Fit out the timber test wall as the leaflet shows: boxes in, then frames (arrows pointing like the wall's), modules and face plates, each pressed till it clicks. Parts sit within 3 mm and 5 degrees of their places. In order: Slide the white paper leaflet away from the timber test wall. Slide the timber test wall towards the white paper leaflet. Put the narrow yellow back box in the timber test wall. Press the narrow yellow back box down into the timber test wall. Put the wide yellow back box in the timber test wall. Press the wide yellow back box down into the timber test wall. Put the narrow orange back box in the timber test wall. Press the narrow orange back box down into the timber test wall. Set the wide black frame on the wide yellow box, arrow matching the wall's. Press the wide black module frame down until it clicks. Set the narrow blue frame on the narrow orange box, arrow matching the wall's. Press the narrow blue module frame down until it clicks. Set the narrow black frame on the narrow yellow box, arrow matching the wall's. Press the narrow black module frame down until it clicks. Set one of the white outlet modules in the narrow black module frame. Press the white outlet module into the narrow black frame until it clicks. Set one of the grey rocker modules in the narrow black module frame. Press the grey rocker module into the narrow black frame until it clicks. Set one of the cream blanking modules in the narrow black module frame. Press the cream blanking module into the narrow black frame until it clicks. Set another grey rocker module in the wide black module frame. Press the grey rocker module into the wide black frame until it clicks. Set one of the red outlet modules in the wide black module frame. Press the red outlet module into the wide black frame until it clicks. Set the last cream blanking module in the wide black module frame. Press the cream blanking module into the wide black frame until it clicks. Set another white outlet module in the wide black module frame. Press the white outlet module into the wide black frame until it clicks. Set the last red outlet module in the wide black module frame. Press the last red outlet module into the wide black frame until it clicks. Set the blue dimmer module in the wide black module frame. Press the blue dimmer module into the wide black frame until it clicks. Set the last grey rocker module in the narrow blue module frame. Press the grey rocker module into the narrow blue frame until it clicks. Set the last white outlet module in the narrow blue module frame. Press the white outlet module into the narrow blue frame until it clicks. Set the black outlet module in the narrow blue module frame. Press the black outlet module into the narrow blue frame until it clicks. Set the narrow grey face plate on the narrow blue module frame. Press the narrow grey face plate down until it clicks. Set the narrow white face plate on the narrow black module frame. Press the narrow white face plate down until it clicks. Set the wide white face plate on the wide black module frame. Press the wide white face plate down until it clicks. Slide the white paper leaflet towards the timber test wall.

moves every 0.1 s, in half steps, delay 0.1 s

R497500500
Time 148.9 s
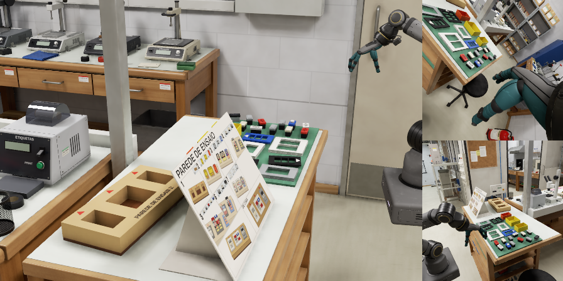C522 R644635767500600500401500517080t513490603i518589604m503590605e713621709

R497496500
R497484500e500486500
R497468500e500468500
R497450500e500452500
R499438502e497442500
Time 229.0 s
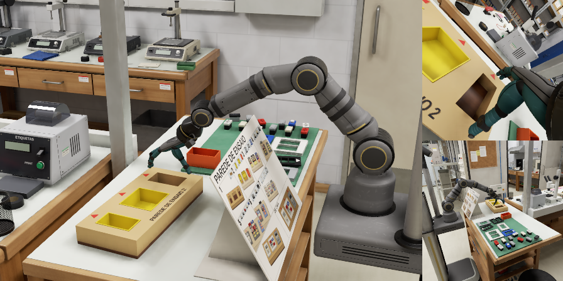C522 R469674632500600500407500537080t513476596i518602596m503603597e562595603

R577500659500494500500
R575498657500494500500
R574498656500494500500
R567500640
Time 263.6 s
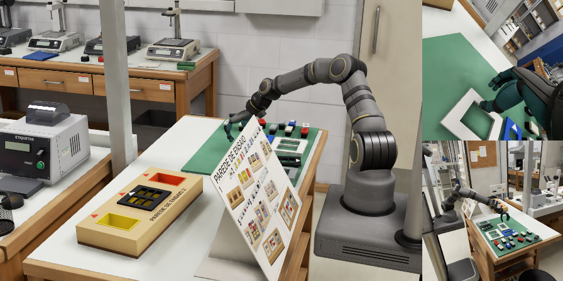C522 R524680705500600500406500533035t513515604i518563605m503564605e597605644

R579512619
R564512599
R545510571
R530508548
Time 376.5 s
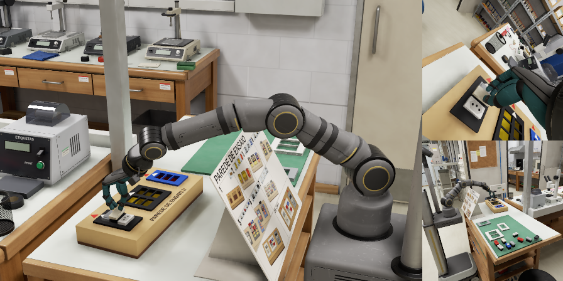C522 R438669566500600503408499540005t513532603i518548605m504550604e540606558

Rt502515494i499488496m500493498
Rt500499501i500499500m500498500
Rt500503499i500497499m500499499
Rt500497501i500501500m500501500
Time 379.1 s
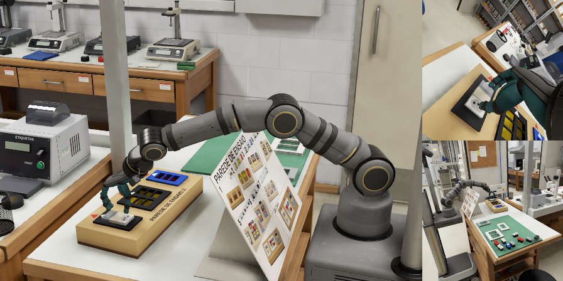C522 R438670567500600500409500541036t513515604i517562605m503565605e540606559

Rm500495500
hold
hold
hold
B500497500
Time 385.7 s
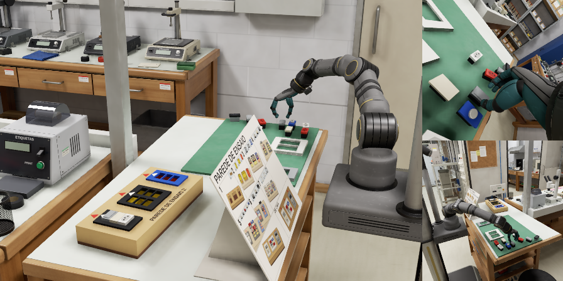C522 R568679764500600500403500524028t513519604i517560605m504560605e619617688

hold
R500500500
R498506499
R498516499
R498524499
R498530499
R498526499
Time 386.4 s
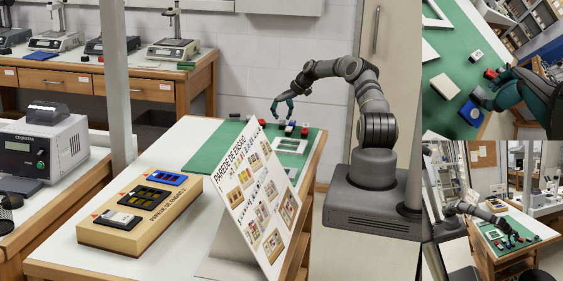C522 R568681763500600500403500524028t513519604i517560605m504560605e619618688

R498522499t500501500i500498500m500498500
R500514500t500503500i500496500m500496500
R500508500i500496500
Rt500504500i500496500m500496500
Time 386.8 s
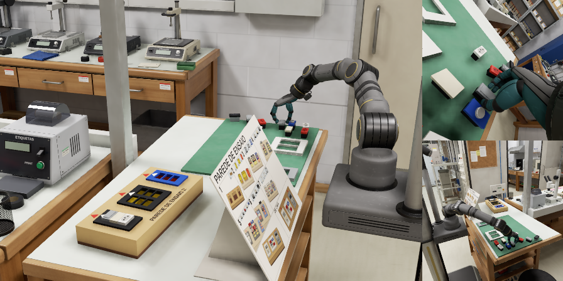C522 R568685763500600500403500524026t513520604i517558605m504558605e620620689

Rt500504500i500496500m500497500
R498500499t500499500i500499500m500499500
Rt500503499i500498499
Rt501508498i500496499m500499499
Rt501511497i500495498m500498499
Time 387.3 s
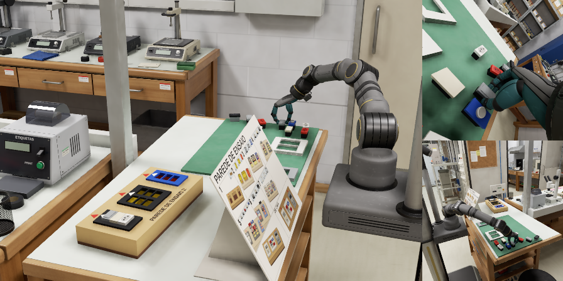C522 R568686763500600500403500524021t513522604i517555605m504555605e620620689

Rm500497499
Ri500494498m500496499
R498490499t500509498
R498476499
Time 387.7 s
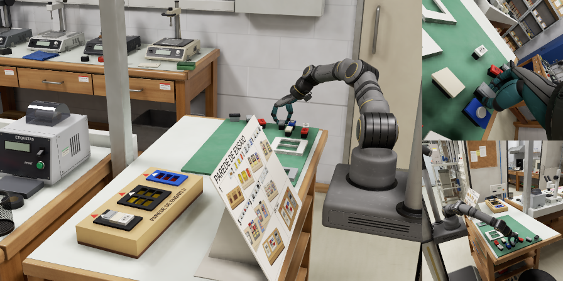C522 R568686763500600500403500524019t513524604i518555605m503555605e620620689

R500454500
R500438500
R500434500
R498442499
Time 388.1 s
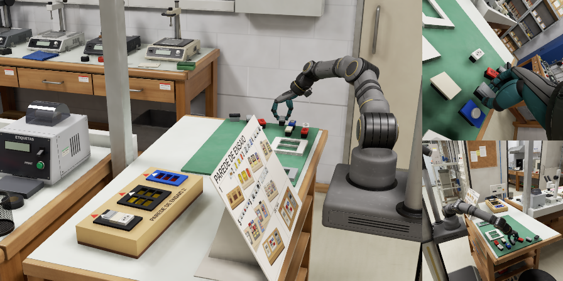C522 R568679763500600500403500524019t513523604i518555605m503555605e619616687

R498462499
hold
hold
hold
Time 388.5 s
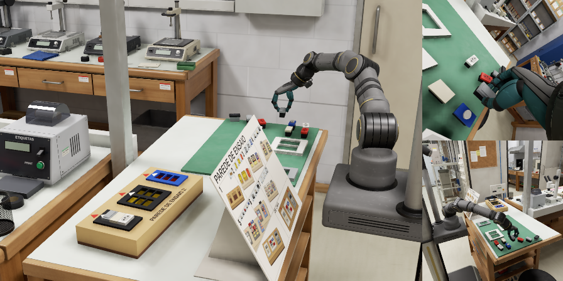C522 R568673763500600500403500524019t513523604i518555605m503555605e619615687

hold
B500504500
B500514500
B500530500
R497496495 B499546500
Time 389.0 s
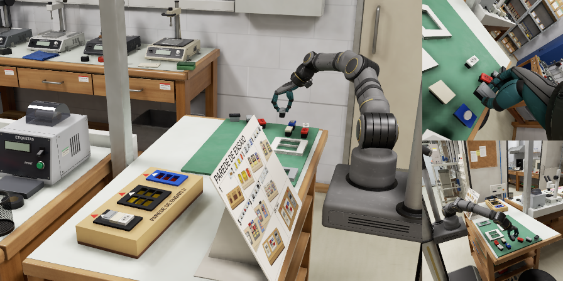C522 R567673761500600500403500524019t513523604i518555605m503555605e617615682

B499557500
B499561500
B500560500
B499554500
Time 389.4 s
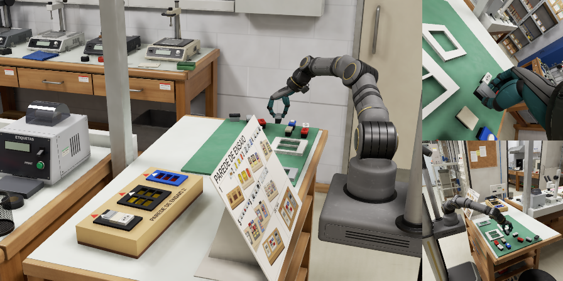C522 R560672739500600500403500524019t513523604i518555605m503555605e610615660

B499544500
B499528501
hold
hold
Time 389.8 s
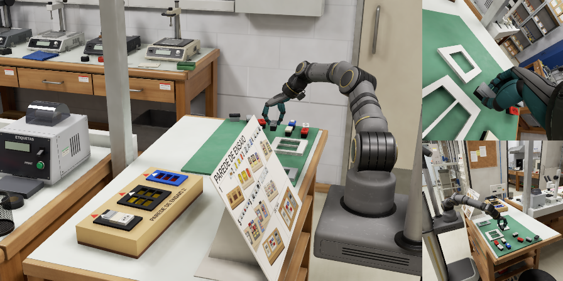C522 R555672724500600500403500524019t513523604i518555605m503555605e606615648

hold
hold
hold
hold
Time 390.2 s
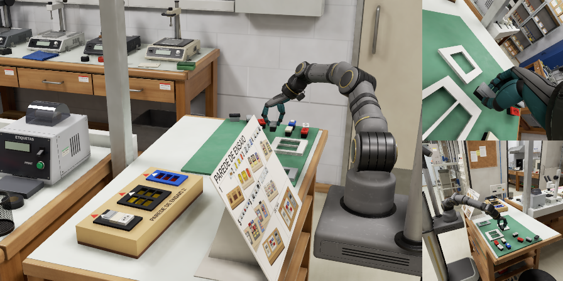C522 R555673725500600500403500524019t513523604i518555605m503555605e606615648

hold
R486498483
R468498461
R443496428500502500500
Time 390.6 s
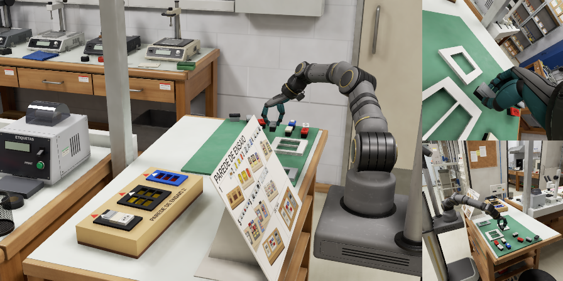C522 R554673724500600500403500524019t513523604i518555605m503555605e606615648

R423494401
R407492380500504500500
R399492368500504500500
R394492364500504500500
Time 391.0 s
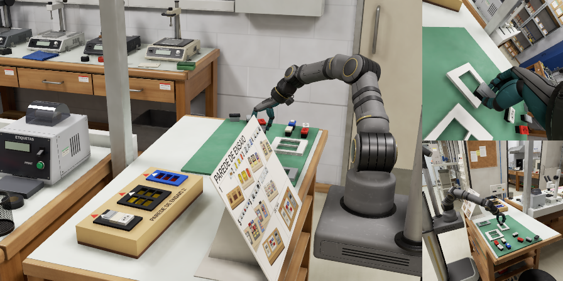C522 R542672709500600500403500525019t513523604i518555605m503555605e606604642

R395494363500506500500
R392494363
R394494361498506499500
R394494364498506499500
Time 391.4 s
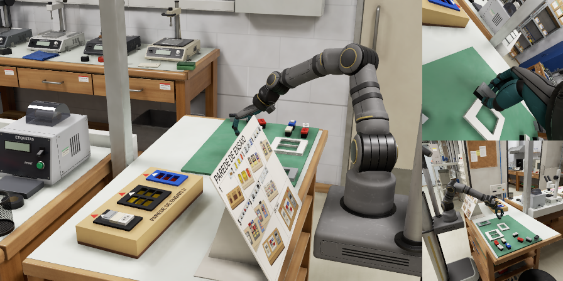C522 R524671687500600501404500528019t513523604i518555605m503555605e600593631

R394492364498506499500
R396492365500506500500
R394492364500506500500
R394492364500506500500t502509498i499494499m500496498
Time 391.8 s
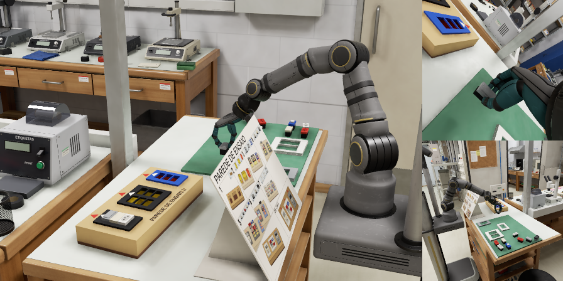C522 R505670663501600500405501532019t513523604i518555605m503555605e588587619

R394492364500506500500
R394492364500506500500
R392494363502506501500
R392496363500506500500
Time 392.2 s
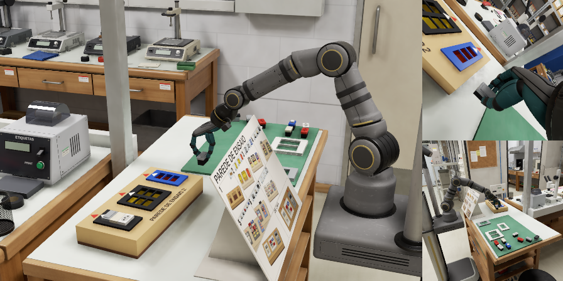C522 R488669641501600500406501535019t514523604i517555605m503554604e578586608

R392498363500506500500
R394498361500506500500
R394498361502506501500t499509498
R395498363502506501500
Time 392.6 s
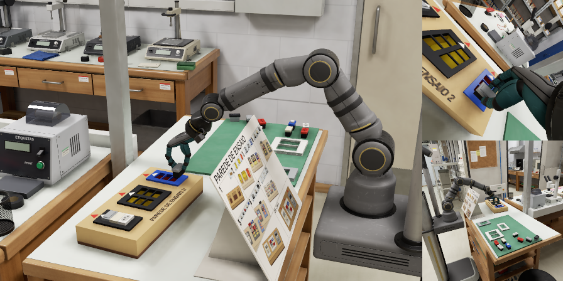C522 R472669622502600500408502538019t514523604i517555605m503554604e569589601

R397500367
R409500381500504500500
R423502401
R446506427
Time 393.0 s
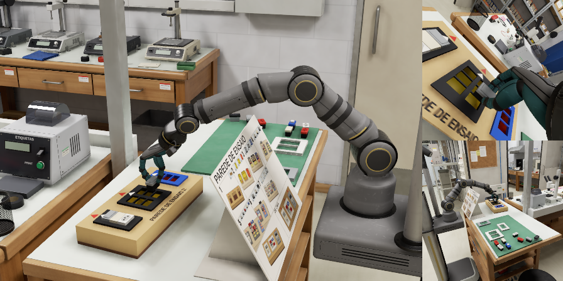C522 R456669601502600501409502541019t513523604i517554605m503554604e557598591

R464510452
R479512475
R487510487
hold
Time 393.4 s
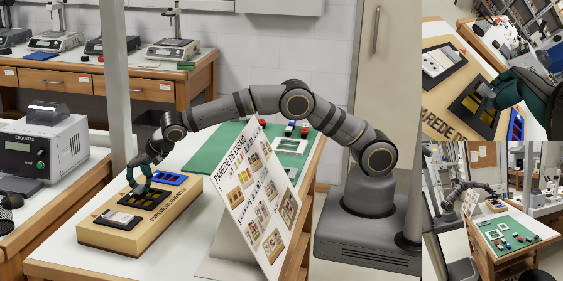C522 R449671593502600501409502541019t513523604i517554605m503554604e550606586

hold
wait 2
R502500501500502500500
hold
R502504504496502502500m500497500
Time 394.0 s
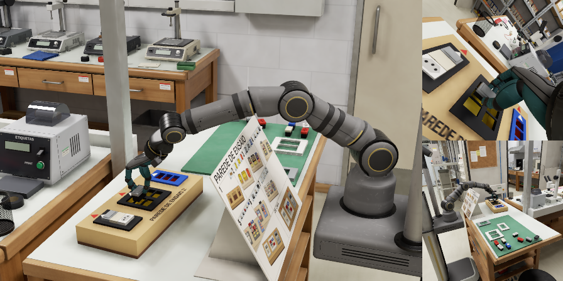C522 R449671592502600501409501541019t513523604i517554605m503554604e550607586

R501506506490500502500
R502508507489500504500
R502506504
R502506501
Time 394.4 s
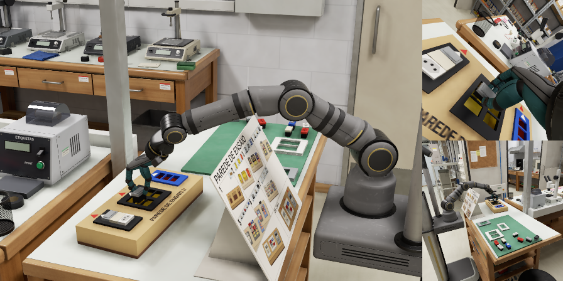C522 R449672593500600496409502542019t513523604i517554605m503555605e550606587

R500508500
R502508501
R500508503
R502506501
